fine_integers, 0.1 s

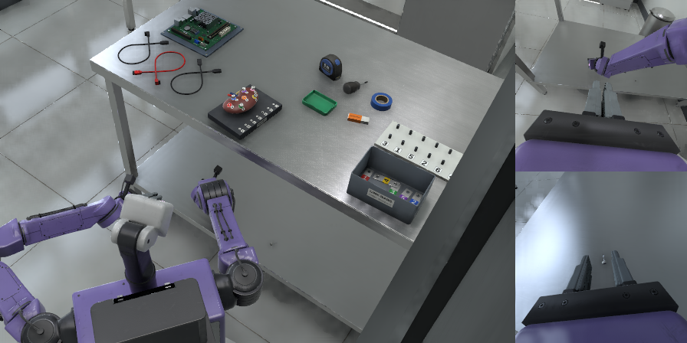R 714 -354 262, 68 -43 -59, -55 -84 -2, 38. L 498 -93 529, 45 -72 -53, -85 -53 1, 8. Camera -596 -8 1913, 61 -24 -76, -32 -95 4
71393,-35429,26183,24980,-7610,12693,3800,49786,-9252,52925,20988,-11526,11623,848

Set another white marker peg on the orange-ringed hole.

72849,-36470,23942,24880,-7195,12872,3800,49788,-9255,52916,20982,-11526,11623,924
